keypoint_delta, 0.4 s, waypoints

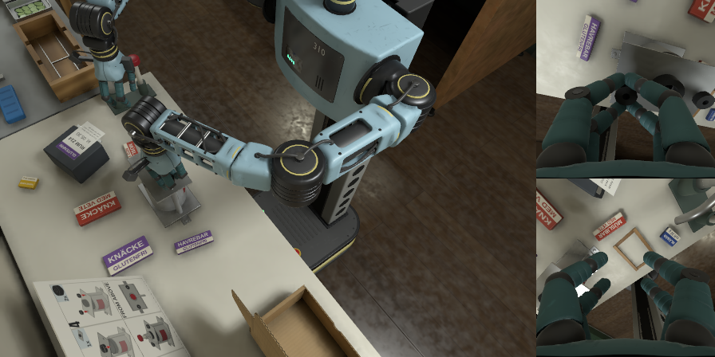R -349 768 698, 0 100 -1, 6 1 100, 39, tips 18 -28 131, 19 28 131, -19 27 131, -19 -27 131. L -209 804 470, 1 100 0, -77 1 64, 0, tips 19 5 131, 19 -7 131, -19 -5 131, -19 8 131. Base. Camera 1839, 3 86 51, 100 -3 0

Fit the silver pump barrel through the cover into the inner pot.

R439496592470500519530499487t500500500i500500500m500500500r500500500 L499508499498499499499499500t500496498i500507497m500505498r500495498 B500500500
